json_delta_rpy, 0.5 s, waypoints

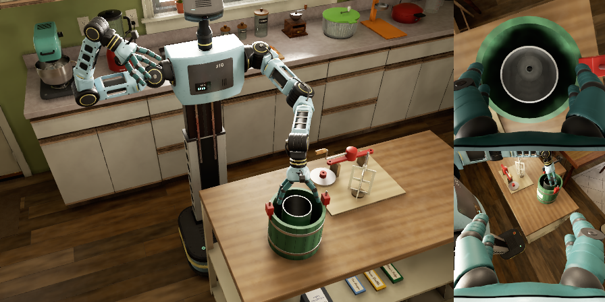R 258 -264 648, 33 67 -67, 89 -46 -2, 112, tips 19 -66 131, 19 66 131, -19 66 131, -19 -66 131. L 670 150 233, 36 -10 -93, -30 -95 -1, 112, tips 18 71 128, 19 -71 128, -19 -71 128, -19 71 128. Base. Camera 1576 -401 1338, -73 23 -64, 32 95 -3

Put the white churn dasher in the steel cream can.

{"right": {"position": {"x": 0.3, "y": -0.2, "z": -0.1}, "rotation": {"roll": -0.1, "pitch": 0.0, "yaw": 0.0}}, "left": {"position": {"x": 0.4, "y": 0.3, "z": 12.2}, "rotation": {"roll": 0.0, "pitch": 0.2, "yaw": 0.0}, "thumb": {"thumb_x": 0.0, "thumb_y": -6.1, "thumb_z": 1.5}, "index": {"index_x": 0.0, "index_y": 6.1, "index_z": 1.5}, "middle": {"middle_x": 0.0, "middle_y": 5.9, "middle_z": 1.5}, "ring": {"ring_x": 0.0, "ring_y": -6.0, "ring_z": 1.5}}}
